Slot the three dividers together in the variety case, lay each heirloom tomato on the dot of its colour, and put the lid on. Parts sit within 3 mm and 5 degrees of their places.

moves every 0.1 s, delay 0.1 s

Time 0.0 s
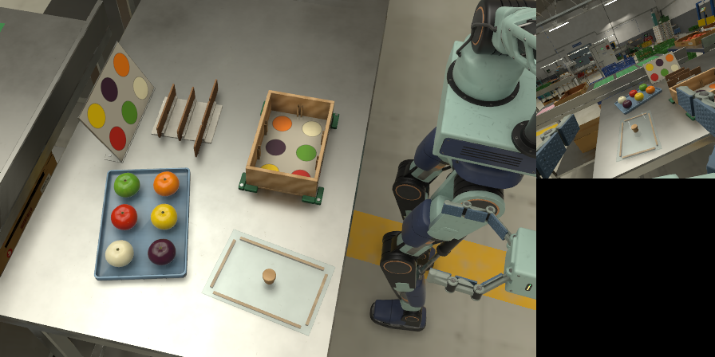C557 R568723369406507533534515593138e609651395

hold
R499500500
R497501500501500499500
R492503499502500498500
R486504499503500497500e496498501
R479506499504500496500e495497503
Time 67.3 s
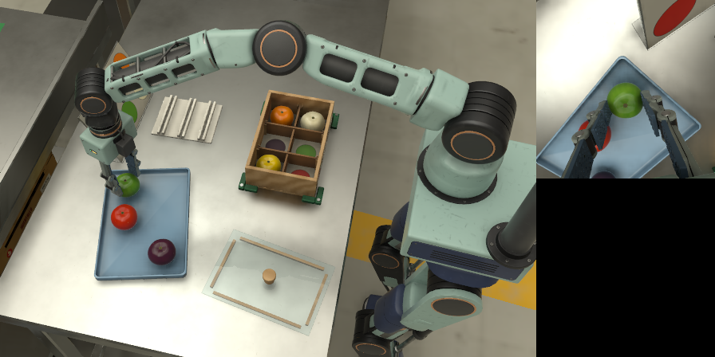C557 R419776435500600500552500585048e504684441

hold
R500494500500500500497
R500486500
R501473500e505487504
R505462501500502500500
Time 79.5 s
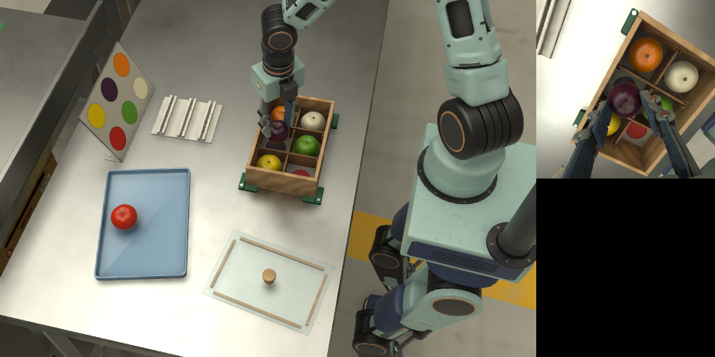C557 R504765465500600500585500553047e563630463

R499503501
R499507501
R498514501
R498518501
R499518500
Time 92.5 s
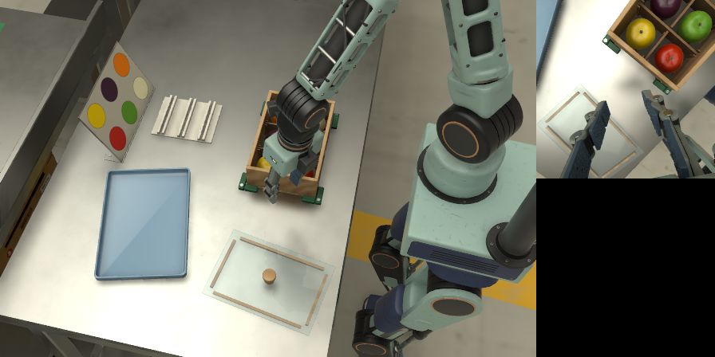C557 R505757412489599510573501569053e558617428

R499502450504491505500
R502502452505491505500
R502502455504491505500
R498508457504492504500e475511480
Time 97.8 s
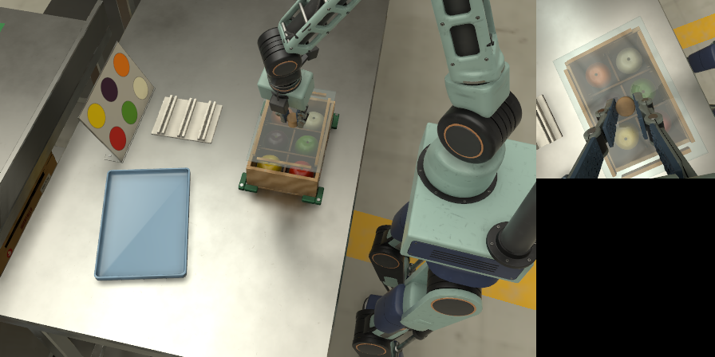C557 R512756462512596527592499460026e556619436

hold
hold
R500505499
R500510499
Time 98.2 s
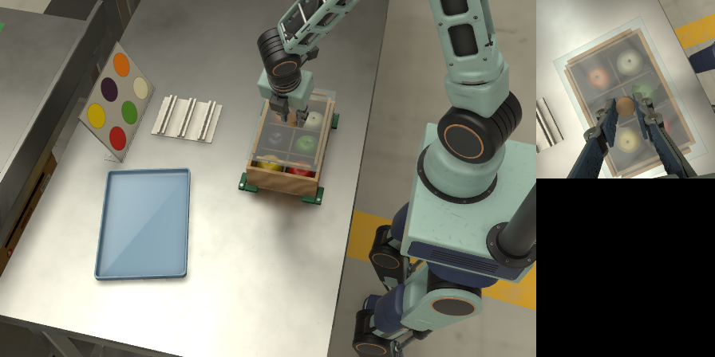C557 R512756463512595527592500460026e555620436

R500511500
R500509500e494505506
R500508499e494505506
R500508499e494504504
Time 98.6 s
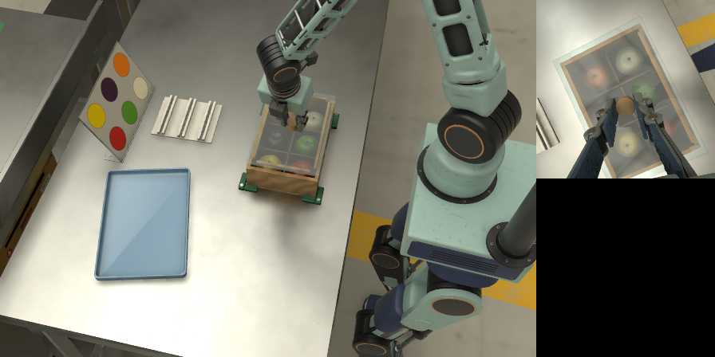C557 R512761463513595527592500460026e552622439

R500507500
R500506500
hold
R500501500
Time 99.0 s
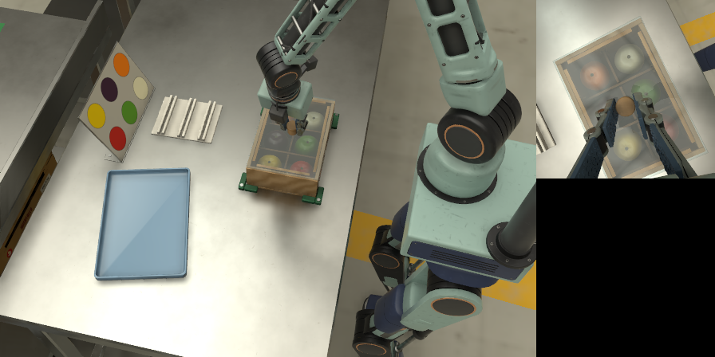C557 R512764463512595527592500460026e550623440

hold
hold
R500501500500500500526
hold
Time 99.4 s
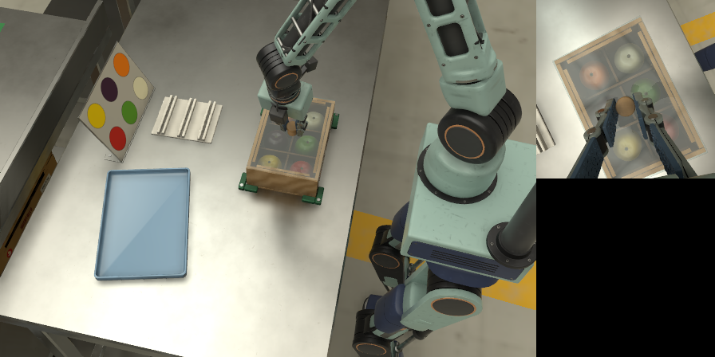C557 R512764462512595527592500460026e550623439

hold
hold
hold
hold
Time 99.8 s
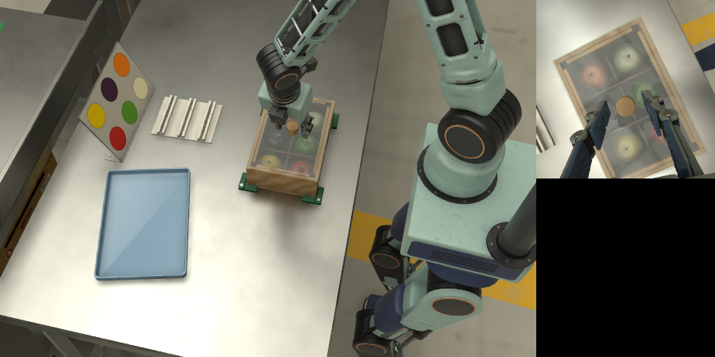C557 R512764462512595527592500460052e550623440

R500494500
R500484500
R500471501500500500528
R498458501
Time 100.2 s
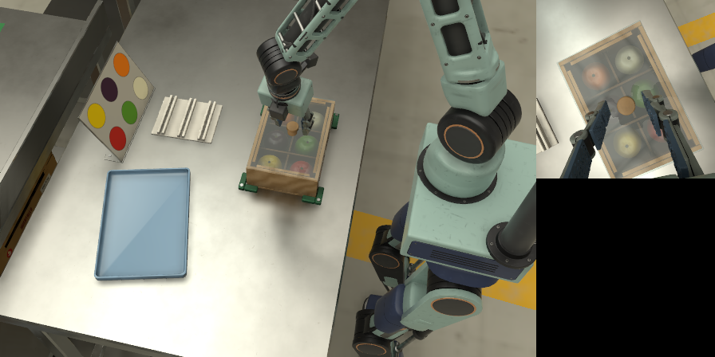C557 R512760463512595527592500460053e552622438

R497451502
R496450503
R495456503
R496467502
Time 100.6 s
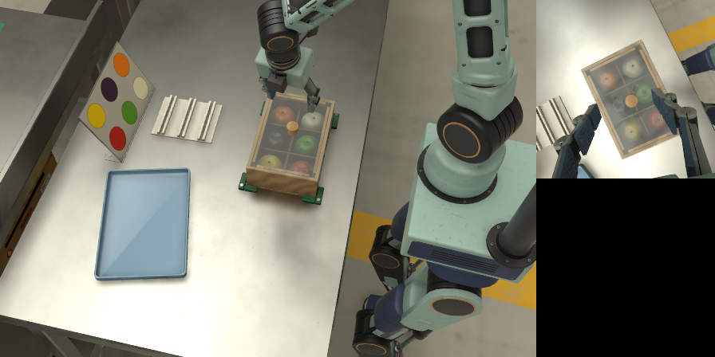C557 R511739464512595528592500460080e565615430

R498480501
hold
hold
hold
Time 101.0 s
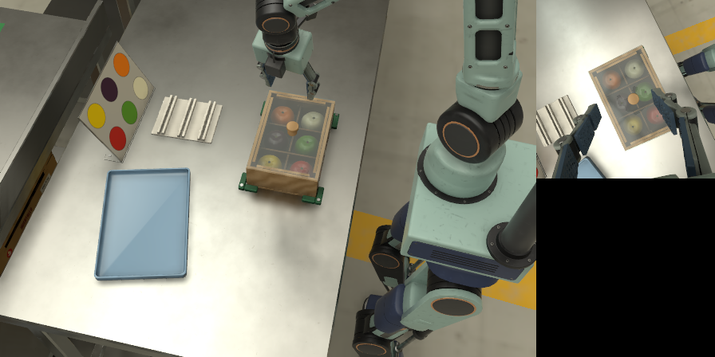C557 R510732464512595527592500460080e570613426

hold
hold
hold
hold
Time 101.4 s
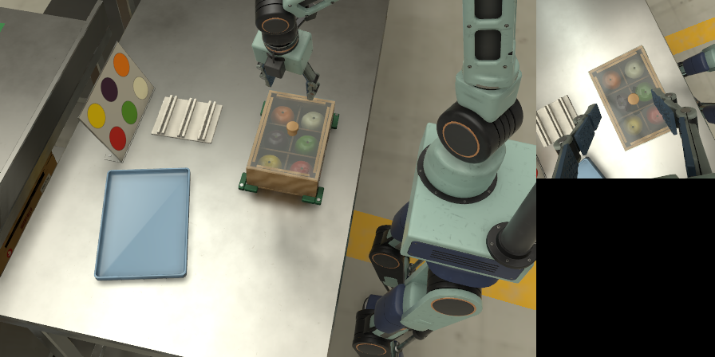C557 R510732464512595527592500460080e569613426

hold
hold
hold
hold
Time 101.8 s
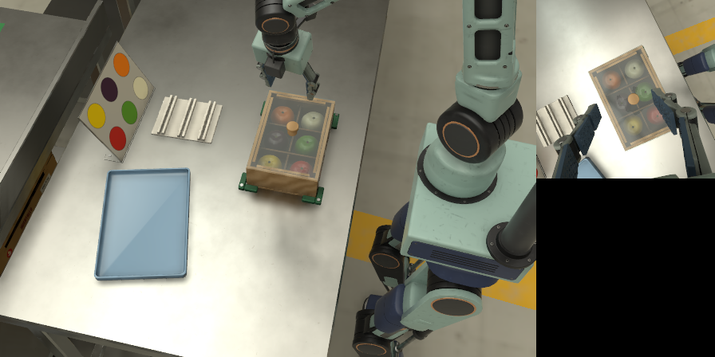C557 R510732464512595527592500460080e569613426

done
